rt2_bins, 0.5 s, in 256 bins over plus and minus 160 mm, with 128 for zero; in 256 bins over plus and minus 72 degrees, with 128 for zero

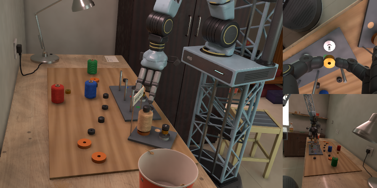R 479 70 126, 1 0 -100, 77 64 1, 21, tips 0 -25 157, 30 108 171, 0 20 159, -30 95 176. Camera 1171 1009 623, -52 -75 -41, -85 52 11

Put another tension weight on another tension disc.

0 127 128 102 128 128 128 245 128 128 128 128 128 128 128 128 128 128 128 128
